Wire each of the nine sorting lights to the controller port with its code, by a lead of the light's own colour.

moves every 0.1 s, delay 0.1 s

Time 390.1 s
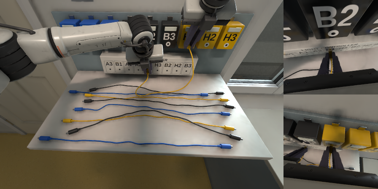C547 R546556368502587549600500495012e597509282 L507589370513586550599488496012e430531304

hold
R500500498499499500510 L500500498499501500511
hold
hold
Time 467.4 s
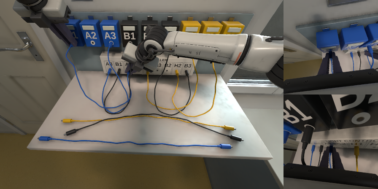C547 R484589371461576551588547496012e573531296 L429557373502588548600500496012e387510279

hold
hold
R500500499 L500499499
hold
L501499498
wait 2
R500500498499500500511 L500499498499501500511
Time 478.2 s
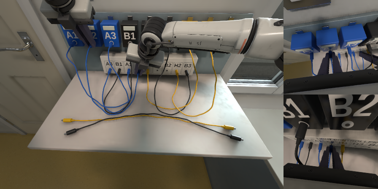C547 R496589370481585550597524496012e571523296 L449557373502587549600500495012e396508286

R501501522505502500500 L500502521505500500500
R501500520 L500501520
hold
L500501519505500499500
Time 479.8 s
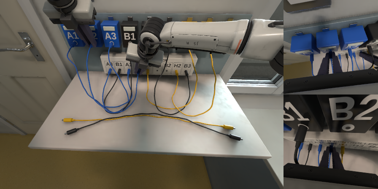C547 R496589371482584550597524496012e570524296 L449557373502587550600500496012e396508287

R501500499 L500500499
hold
R501500500500500500500
hold
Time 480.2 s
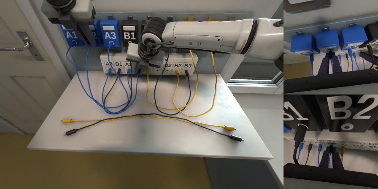C547 R496589370481584551597525496012e571523295 L449557372502586550600500496012e395508285

hold
hold
hold
R500500499500500500510 L500500499499500500510
Le500497498
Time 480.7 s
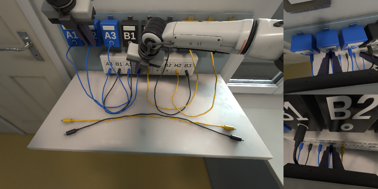C547 R496589370481584551597525496012e572523295 L449557372502587550600500495012e395508285

L500500499500500500500
hold
R500499500
L500500500
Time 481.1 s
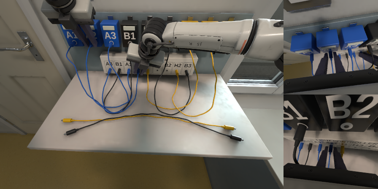C547 R496589370481584551597525496022e572523295 L449557372502587550600500495022e395508285

R501496497 L500498497
R502490492 L500496493
R504482485499502499500 L499492487500498500500
R506474478499506499500 L499488480500494500500
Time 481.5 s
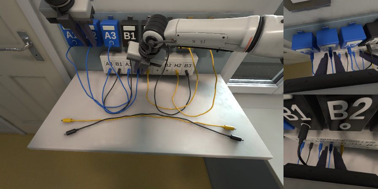C547 R497583365483584551597524494022e574520294 L448554368501587550600500498022e394507283

R506468473499510499500 L499487475500489500500
R507467471498515499500 L498491473500484500500e501486492
R509468471497517499500 L498497472500482500500e504486494
R510470471497517498500 L498501472499481500500e505489497
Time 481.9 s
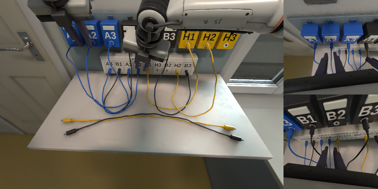C547 R501569352495586551593523472022e574509291 L448551356489586549598500522022e394501280

R513472470497518498500 L498505472499481500500e506491499
R516475469497518498500 L498508473499481500500
R520479469498518498500 L498510473500481500500
R524485469498518498500 L498511474500481500500
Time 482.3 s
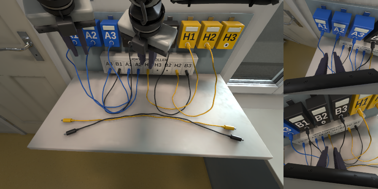C547 R508559339511587548583519447022e573499286 L447555344475586544587500549022e396498280

R528492469497517498500 L498512474499481500500
R531498470497517498500 L498513475499481499500
R533502472497518499500 L498513475500481499500
R534506474497518499500 L497513475500481500500
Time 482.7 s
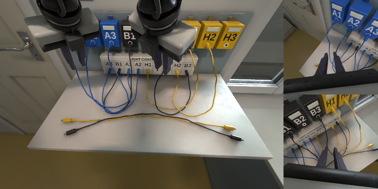C547 R522558326524588540566516426022e578495283 L446560333464586535570499572022e400497281

R535509475497518498500 L497513475499481500500e511495504
R535512477497518498500 L498514475499481500500
R535513478497517498500 L498514475500481500500
R535515478497517498500e517501493 L498515475500481500500
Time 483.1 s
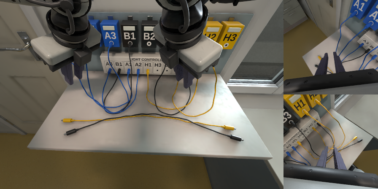C547 R536562317534589530547512413022e586496280 L445566323456586525549500587022e404495283

R535516478497518498500e516497490 L497515476499481500500
R535515479497518498500e515493487 L497515476499481499500
R535515479498518498500e516497489 L497515476500481499500
R534516479498517499500e519504492 L497516476500481500500
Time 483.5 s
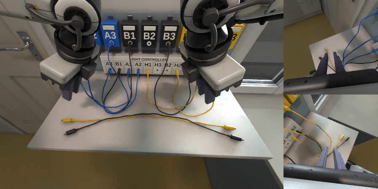C547 R551569307543589517522508403022e593494275 L443572312452587511522500597022e406496285

R534517480497517499500e521508493 L498516477500481500500
R534518480497518498500e520510493 L497517478500481500500
R534519480497518498500e521511492 L496518479500481500500
R533520481498517498500 L495520481500481500500
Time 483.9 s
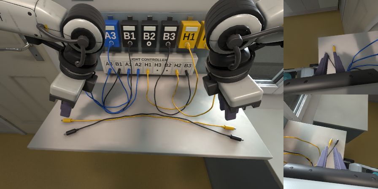C547 R566577298547588501495504400022e602498272 L442580302450587497493499600022e406498287

R530522484498517498500 L495521485499481500500
R524524489498517498500 L495521492499481499500
R516522495498516499500 L494518497500483499500
R509518498498513499500 L495513500500486500500
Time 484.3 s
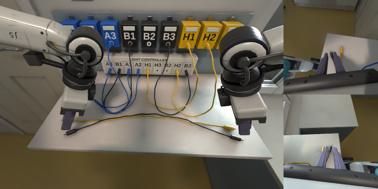C547 R577587293547587486470501405022e609505270 L439589298453587483466500594022e404504289

R505512499499508499500 L498508500500491500500
L499503500500496500500
R500501500500501500500
hold
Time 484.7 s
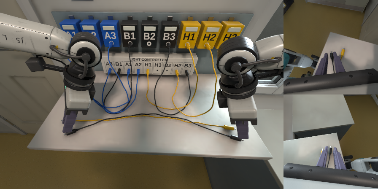C547 R578591293547586481463500407022e609507272 L439591298455587478458500591022e403505289

hold
R499508501500497500500 L500509501501500500500e502501501
R498517501500495500500 L500517502e503505504
R499520500500496500500 L500520502500499500500e503508506
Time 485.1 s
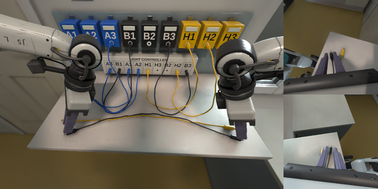C547 R578595293548586483467500406022e608508273 L439595299455587479457500590022e404506290

R499518500 L500519501
R500514500 L500514500
R500509500 L500508499
L500504500
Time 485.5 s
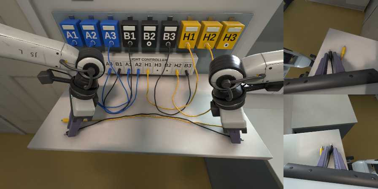C547 R578600293548586484467500405022e608511275 L439600299455587479457500590022e405509292

hold
hold
R500501500500500500478 L500501500500500500478
hold
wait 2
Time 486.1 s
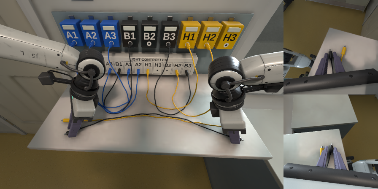C547 R578600293548586484467501405022e607511275 L439600299455587478457500590013e405509292

hold
hold
R500497501 L500498501501501500500
R498490501500499500500 L501491501
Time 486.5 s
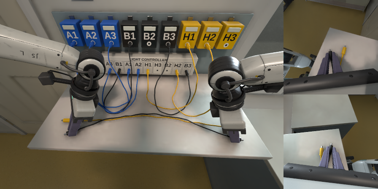C547 R578600293548586484467500405012e608511275 L439600299455587478457500590012e405509292

R496479501500496500500e500486494 L502480500501504499500
R494469501501492501500e498481491 L503470499502509498500
R491464504501488501500 L504465500504513497500
R488465508500486500500 L505464501505515497500
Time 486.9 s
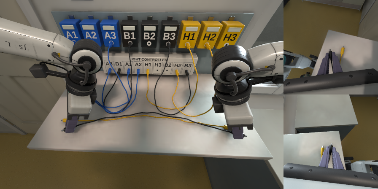C547 R575590293548587489476501403012e607504271 L440590299455588486466498594012e402502287

R484468512500484500500 L507465504505517497500
R482470516501484500500 L511467508505518497500e497483486
R482472518501484501500 L514470511505517497500e500484489
R480474520501483501500 L518473515505517497500e502488493
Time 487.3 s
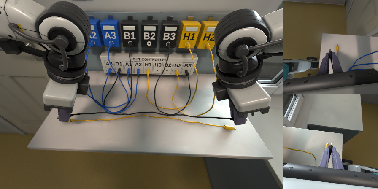C547 R567574300548588503503502400012e603498271 L445574302459591507494490599012e401495281

R479476521501483501500e485484499 L521477518505517496500e503491496
R479477522501484500500e483479496 L522481520505518496500
R479477522502484501500e485483496 L523483522506518496500
R479477522502483501500 L524485523506517496500
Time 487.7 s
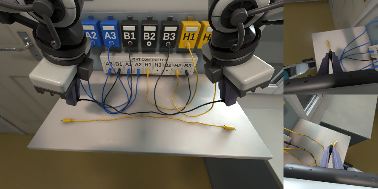C547 R558564310545588516528504404012e596490270 L454565310469592524520481596012e402492280

R479478523501483501500 L525486523506517496500
R478480524501484501500 L525488523506518496500
R478482526501484501500 L525489524506518496500
R478484527501483501500 L525490524506518496500
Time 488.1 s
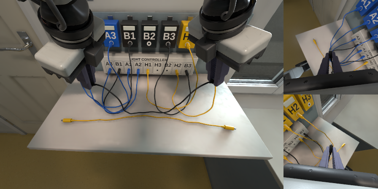C547 R550555319539588527548505413012e591489272 L464559319481591537541473587012e403493281

R478488528502483501500 L525491524506517496500
R478493530502484501500 L525491524506517496500
R479500531502484501500 L525491524506518496500e499505503
R482508531502483501500 L525492525505518496500e498505503
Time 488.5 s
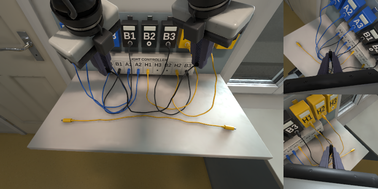C547 R539551333529588538571507430012e587491275 L476555331500587549563462568012e403495283

R485515530502483501500 L525492525505518496500
R488522528501483501500 L525492524506517496500
R491527525501483501500 L525493525506517496500
R494529523502484501500 L525494525506518496500
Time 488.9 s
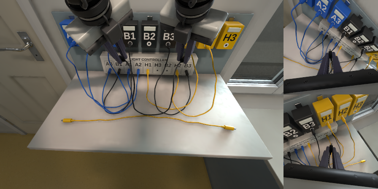C547 R534559345518588545585509448012e588498280 L486552341516583553574455549012e403499285

R495531522502484501500 L525495525506518496500
R495532520501483501500 L525497526506518496500
R496532520501483501500 L524500526506518496500
R497533520501484501500 L523504526506517496500
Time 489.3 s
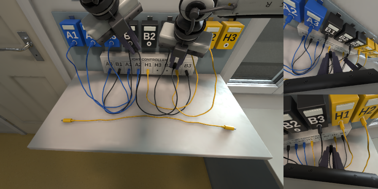C547 R532572354505587549595511471012e593507283 L497550352535577553582447523012e404506290

R497531518501485501500 L520508525506516496500
R498527516501487501500 L516512522505514496500
R498522512501490501500 L512513517504510497500
R499516509501494500500 L508510512502506498500
